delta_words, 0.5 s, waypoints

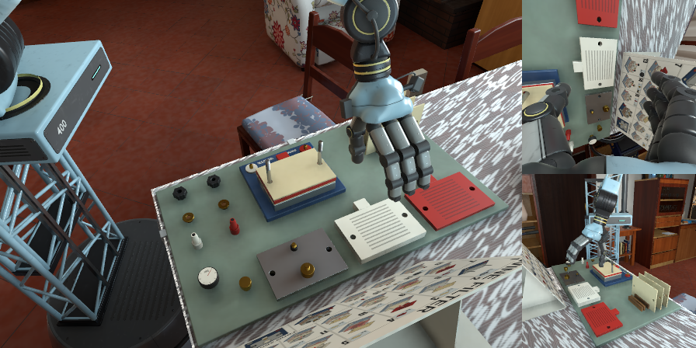R 183 516 484, 13 93 -34, 35 -36 -86, 136, tips 0 -80 176, 30 79 178, 0 79 178, -30 80 178. Base. Camera 709, -7 73 68, 100 9 0

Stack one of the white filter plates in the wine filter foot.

R right 12 down 99 near 15 tipaway 19 tipleft 7 open 9t500495500i500505500m500503500r500503500 B500500500
